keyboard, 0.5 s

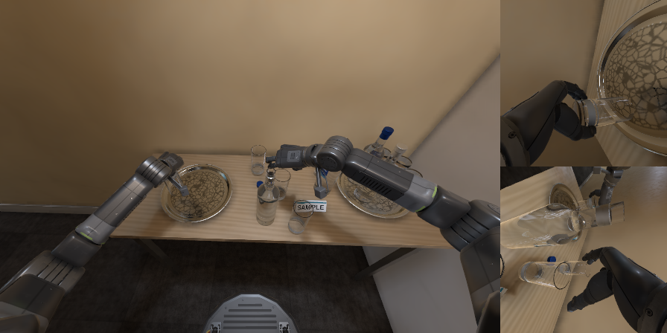R 125 497 455, 9 82 56, -99 0 16, 93, tips 15 -7 125, 24 101 126, 6 101 126, -10 40 66, -22 39 59. L -319 569 485, -53 81 25, -42 1 -91, 58, tips 15 -10 125, 24 -82 125, 7 -85 125, -11 -43 56, -22 -42 51. Base. Head 0 47. Camera 698, 0 74 67, 100 0 0

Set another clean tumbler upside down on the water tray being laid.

R> a2 f20 w1 q3 L> r34 z29 thumb 0 14 0 index 0 -14 0 middle 0 -14 0 ring 0 2 6 little 0 3 6
